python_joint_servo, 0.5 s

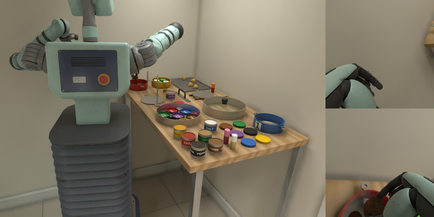R joints 110 66 -108 121 76 -80 147, 525 -196 76, 8 14 -99, 86 -50 0, 22, tips 13 15 104, 13 63 105, 6 36 57. L joints 67 50 -20 134 128 -154 127, 432 152 217, 0 -1 -100, -99 17 0, 28, tips 13 -12 104, 13 -67 106, 6 -37 62. Torso joints 205. Base. Camera -1052 -157 503, 91 -13 -38, -13 -99 3
right.servo_j([1.912, 1.159, -1.891, 2.112, 1.332, -1.393, 2.563])
right.gripper.move(0.022)
right.move_thumb(0.013, 0.015, 0.104)
right.move_index(0.013, 0.063, 0.105)
right.move_middle(0.006, 0.036, 0.057)
left.servo_j([1.172, 0.878, -0.355, 2.345, 2.227, -2.683, 2.213])
left.gripper.move(0.028)
left.move_thumb(0.013, -0.012, 0.104)
left.move_index(0.013, -0.067, 0.106)
left.move_middle(0.006, -0.037, 0.062)
torso.move(0.205)
base.move(0.000, 0.000, 0.000)

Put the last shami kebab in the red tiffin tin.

right.servo_j([1.890, 1.127, -1.877, 2.100, 1.296, -1.364, 2.542])
right.gripper.move(0.007)
right.move_thumb(0.013, 0.021, 0.104)
right.move_index(0.013, 0.058, 0.105)
left.servo_j([1.172, 0.878, -0.354, 2.345, 2.228, -2.683, 2.213])
left.move_middle(0.006, -0.037, 0.063)
